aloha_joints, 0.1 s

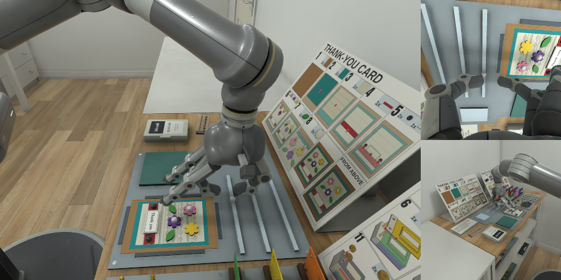R joints -8 64 -70 85 32 91 106, 575 -328 36, -5 2 -100, -93 36 5, 26, tips 0 -26 158, 30 123 159, 0 23 160, -30 122 159. Torso joints 685. Base. Camera 373 -653 436, 36 73 -57, 90 -43 2
[-0.134, 1.122, -1.216, 1.482, 0.561, 1.585, 1.855, 0.17, 0.000, -0.026, 0.158, 0.030, 0.123, 0.159, 0.000, 0.023, 0.160, -0.030, 0.122, 0.159, 0.685, 0.000, 0.000, 0.000]

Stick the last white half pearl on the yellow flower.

[-0.119, 1.142, -1.205, 1.448, 0.579, 1.582, 1.870, 0.17, 0.000, -0.026, 0.158, 0.030, 0.125, 0.157, 0.000, 0.023, 0.160, -0.030, 0.124, 0.157, 0.685, 0.000, 0.000, 0.000]
